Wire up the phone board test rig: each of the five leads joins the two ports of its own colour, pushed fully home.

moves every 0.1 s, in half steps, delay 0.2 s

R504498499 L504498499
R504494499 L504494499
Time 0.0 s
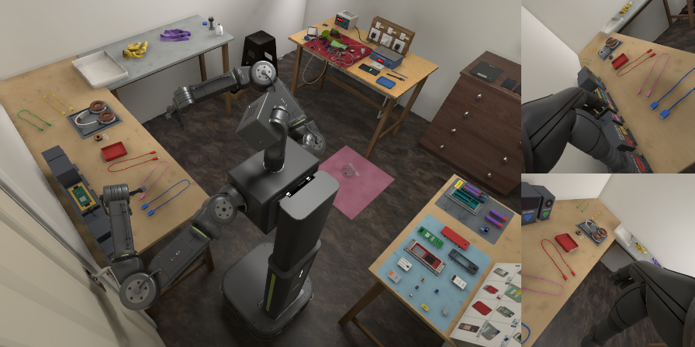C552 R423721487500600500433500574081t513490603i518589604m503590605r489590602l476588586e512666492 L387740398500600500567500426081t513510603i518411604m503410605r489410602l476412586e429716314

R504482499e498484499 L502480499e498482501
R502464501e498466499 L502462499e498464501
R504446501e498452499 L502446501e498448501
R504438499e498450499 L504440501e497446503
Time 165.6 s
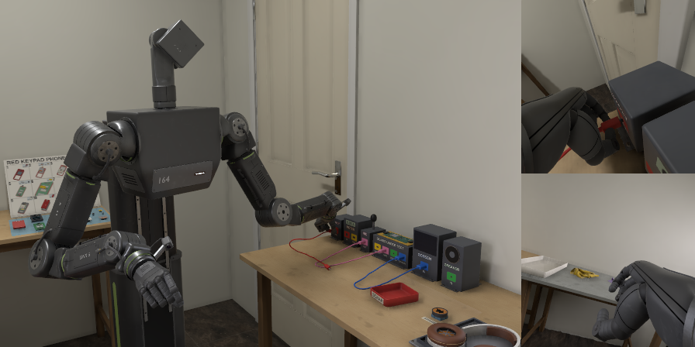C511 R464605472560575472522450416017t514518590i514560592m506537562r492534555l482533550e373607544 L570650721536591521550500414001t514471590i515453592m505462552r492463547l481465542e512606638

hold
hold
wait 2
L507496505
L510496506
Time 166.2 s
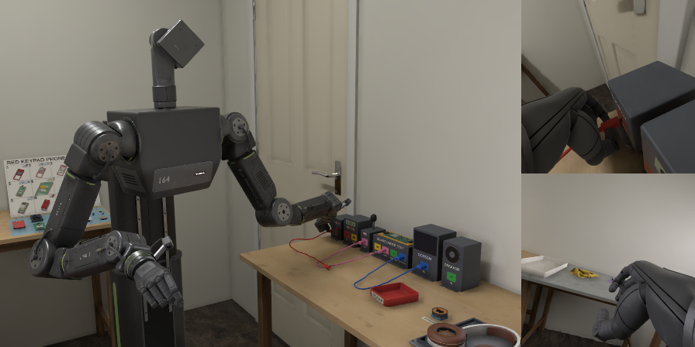C511 R464605471560575472522450416017t514518590i514560592m506537562r492534555l482533550e373607544 L571650721536591521550500414001t514471590i515453592m505462552r492463547l481465542e512606639

L514496508
L518496509
L518498509
L518496509
hold
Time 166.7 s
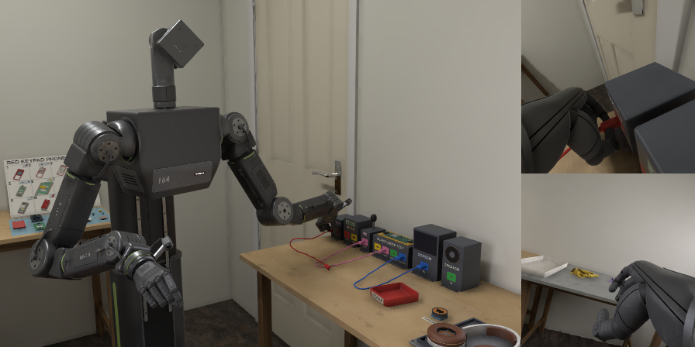C511 R464605471560575472522450416017t514518590i514560592m506537562r492534555l482533550e373607544 L572650721536591521551500414001t514470589i515452592m505462552r492463547l481465542e513605640

hold
hold
L509498506t505480486i505522483
L503498503t502492497i502509496
L499498502t500501500i500500501
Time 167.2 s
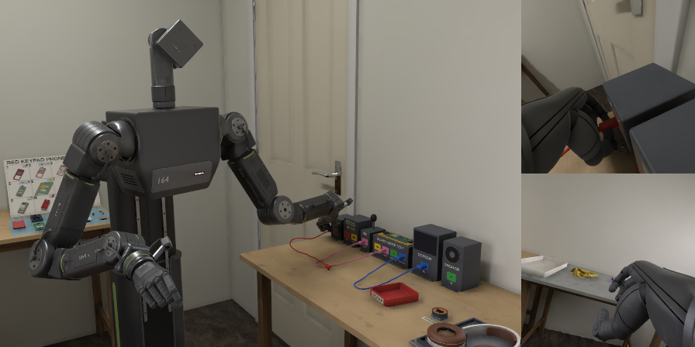C511 R463605471560574472522450416017t514518590i514560592m506537562r492534555l482533550e373607544 L572650721536591521551500414000t512470589i515452592m505462552r492463547l481465542e514604640

Lt500501500i499499500
L499500502t500502500i499499499
L496496500t501502500i500499499
L489480496t501505500i499495499m500501502r500501501l500500501
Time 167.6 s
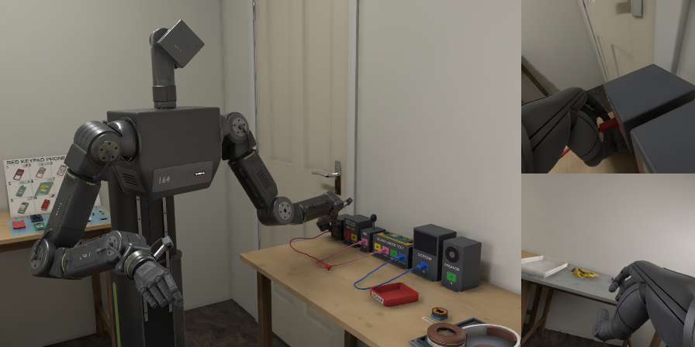C511 R464605472560575472522450416017t514518590i514560592m506537562r492534555l482533550e373607544 L573650721536591521550500414004t512472589i515450593m505462552r492463547l481465542e513605639

L480460490t501507501i499493499m500501505r500503503
L468432483502500501500t501504501i499495500r500502505l500501503
L458414477506500502500t502501501i500498500m500500505l501502505e487510452
L450398469516500504500m500500505r500500502e495506425
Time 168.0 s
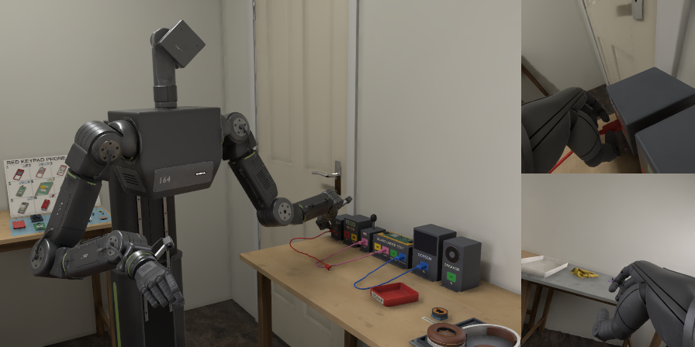C511 R464605472560575472522450416017t514518590i514560592m506537562r492534555l482533550e373607544 L570646720536591521550500414012t513478590i514444592m505463555r492465549l481465543e512606636

L441390464527502508500r500500502l500500503e494504412
L438390461536502512500m500501503l500500501
L437394462539500515500r500500502l501500501
L444406467532500513500m500500501l501500501e466506450
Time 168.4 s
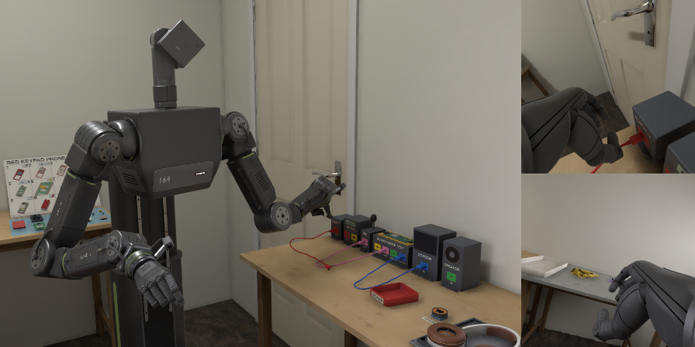C511 R464605472560575472522450416017t514518590i514560592m506537562r492534555l482533550e373607544 L560625714533589533549514414012t514478591i514443592m505463561r492466553l481467548e509607623

L454420475522500509500r500500502e488496450
L472450485l500500501e502492462
L485476494e506494479
hold
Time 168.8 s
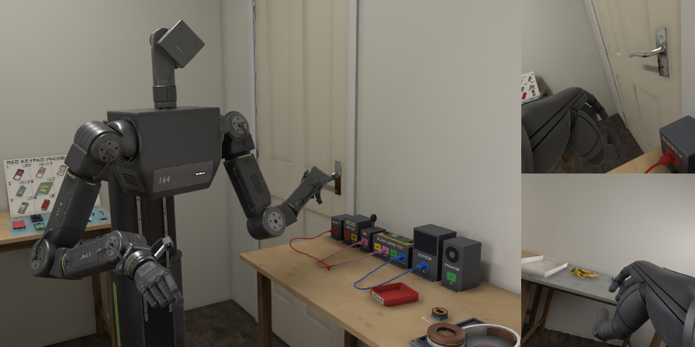C511 R464605471560575472522450416017t514518590i514560592m506537562r492534555l482533550e373607544 L551610710528584546547530417012t514478591i514443592m505463562r492466555l482467550e506607614

hold
hold
L490474492503502499500
L486448481503506497500
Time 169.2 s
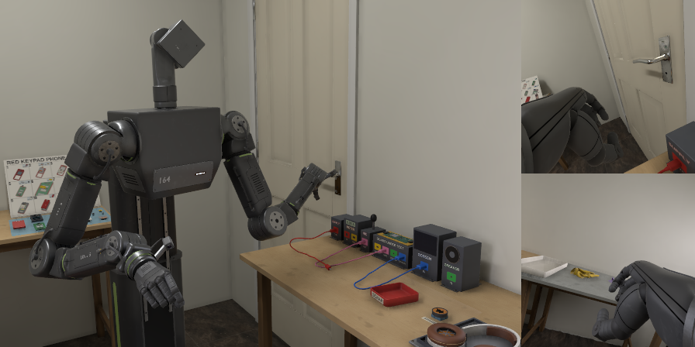C511 R464605472560575472522450416017t514518590i514560592m506537562r492534555l482533550e373607544 L551610709527584547547531417012t514478591i514443592m505463562r492466555l482467550e506607613

L505422472507518494500
L533412466510530491500
L564414457514540491500
L584422451515546489500e502502507
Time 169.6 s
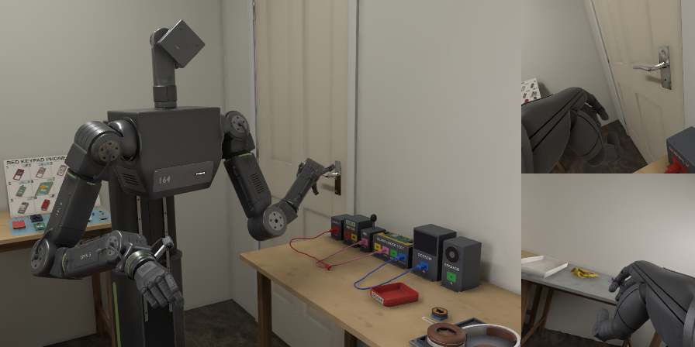C511 R464605471560575472522450416017t514518590i514560592m506537562r492534555l482533550e373607544 L552598705534582547540532414012t514478591i514443592m505463562r492466555l482467550e506607611

L596432443517550490500e496504511
L597440435517552490500e493506512
L595448423517554490500
L590456415516554491500
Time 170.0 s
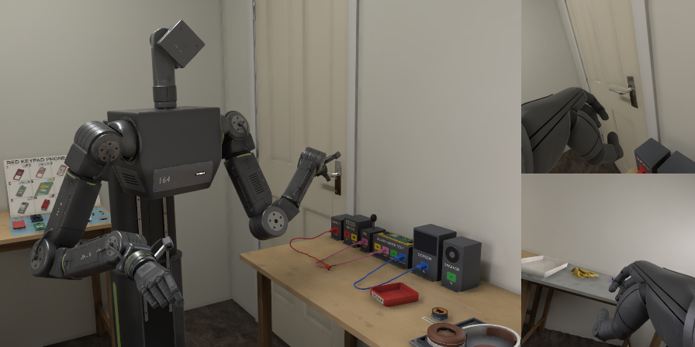C511 R464605471560575472522450416017t514518590i514560592m506537562r492534555l482533550e373607544 L569585695552575542516540410012t514478591i514443592m505463562r492466555l482467550e507607613

L584464406516554491500
L579470398516554493500e480510512
L571478391516556493500
L563484385515556495500
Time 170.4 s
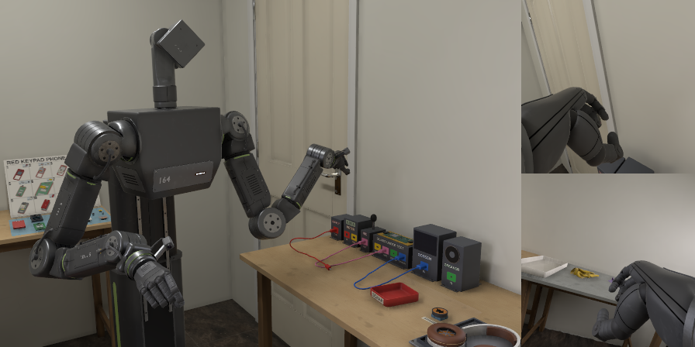C511 R464605471560575472522450416017t514518590i514560592m506537562r492534555l482533550e373607544 L586578678567568530489549413012t514478591i514443592m505463562r492466555l482467550e505608613

L552490381512556496500
L543496375512554498500e473512524
L533502373512554498500e467518556
L524510370512554498500e467518590
